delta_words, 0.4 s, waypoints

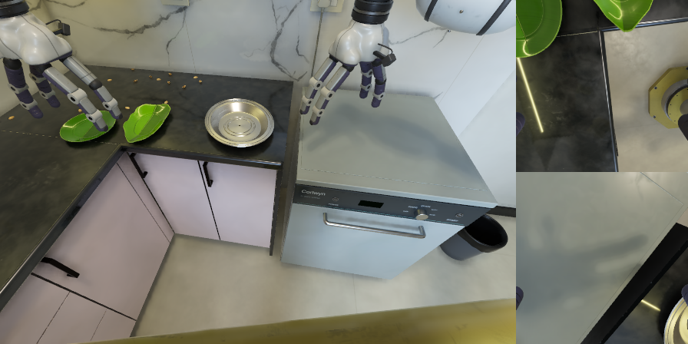R 266 416 650, 0 100 0, -92 0 -40, 202, tips 29 -117 235, 29 117 235, -29 116 235, -29 -116 235. L -519 384 562, 2 100 -2, 96 -2 -29, 200, tips 29 113 235, 29 -113 234, -29 -113 234, -29 113 234. Camera 1428, 0 75 66, 100 0 0

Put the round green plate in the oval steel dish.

R right 0 tipaway 0t500500500i500500500m500500500r500500500 L left 86 down 48 away 106 tipaway 2 cw 11 tipleft 1 open 1t500500500i500500500m500500500r500499500
